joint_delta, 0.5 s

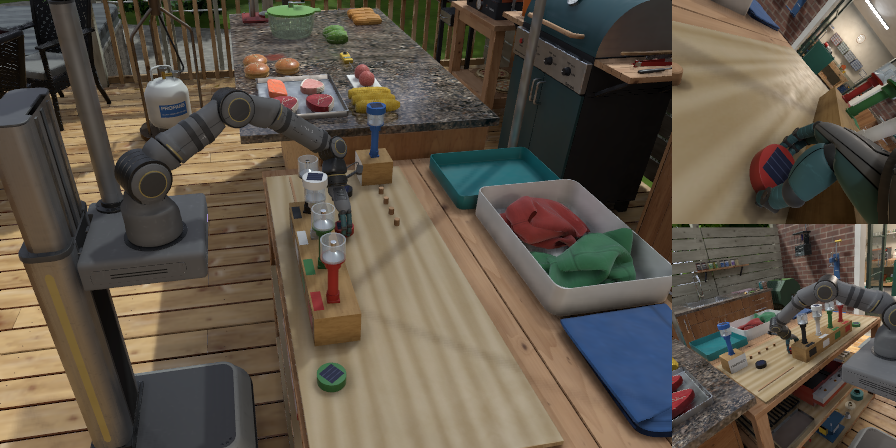R joints -28 59 -12 71 -26 68 124, 542 70 29, 0 0 -100, -1 -100 0, 52, tips 13 5 105, 20 70 105, 5 70 105. Torso joints 532. Base. Camera 281 -1167 872, 16 82 -55, 98 -19 0

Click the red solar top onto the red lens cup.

R496439495514501540473484t503539490i498479496m500480494 B500500500
